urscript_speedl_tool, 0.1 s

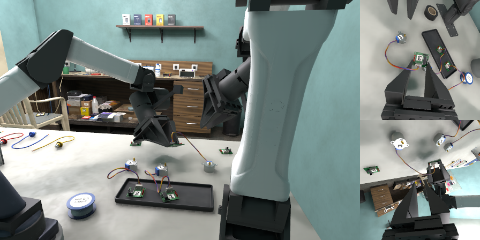R 72 171 529, -59 66 47, -77 -28 -58, 22. L -17 222 534, 43 66 -62, -66 -23 -71, 34. Camera 1092, 1 29 96, 100 -2 0

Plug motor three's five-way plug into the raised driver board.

speedl(in_tool([0.048, -0.177, -0.126, 0.52, -0.20, 0.48]), a=5) # right
rq_move(38) # right
speedl(in_tool([0.117, 0.058, 0.104, -0.04, -0.65, 0.45]), a=5) # left
rq_move(174) # left
